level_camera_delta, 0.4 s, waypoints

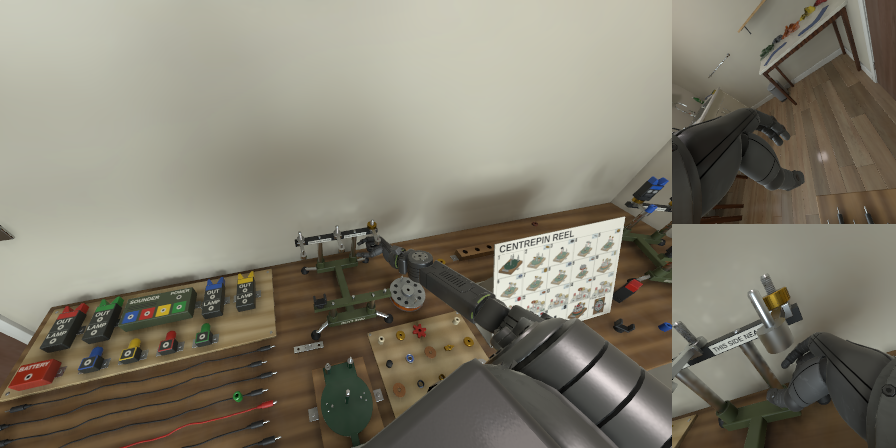R 79 618 538, -91 41 10, 11 0 99, 19, tips 13 19 104, 12 65 105, 6 36 59, -8 34 51, -18 33 47. L -800 432 -71, 0 100 -1, 82 0 57, 44, tips 12 -11 105, 20 -67 105, 6 -68 105, -8 -34 55, -18 -33 50. Base. Head -30 43. Camera 1541, 0 68 73, 100 0 0

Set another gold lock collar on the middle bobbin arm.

R521490498500499501501t500499500i500497500m500500503r500500503l500500501 L500500500501501501501t500501500i500501500m500500500r500500499l500500500 E500500
